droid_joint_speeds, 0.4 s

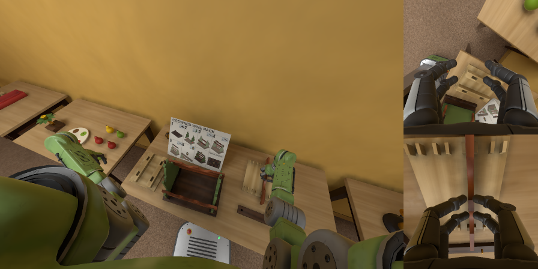R joints 20 0 43 39 150 98 -127, 490 -348 63, -1 -1 -100, -23 -97 1, 9, tips 18 -14 144, 18 11 143, -18 11 143, -18 -11 143. L joints 61 8 45 51 132 132 -91, 320 621 215, 0 0 -100, 95 31 0, 51, tips 18 33 147, 18 -34 147, -18 -34 147, -18 34 147. Torso joints 826. Base. Camera 107 14 916, 61 10 -79, 17 -99 0

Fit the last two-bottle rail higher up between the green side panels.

[0.00, 0.13, -0.20, -0.09, 0.09, -0.22, 0.09, 1.00, 0.000, 0.043, -0.015, 0.000, -0.060, -0.026, 0.000, -0.060, -0.026, 0.000, 0.062, -0.028, 0.00, 0.00, 0.00, 0.00, 0.00, 0.00, 0.00, 0.59, 0.000, 0.000, 0.000, 0.000, 0.000, 0.000, 0.000, 0.000, 0.000, 0.000, 0.000, 0.000, 0.000, 0.000, 0.000, 0.000]
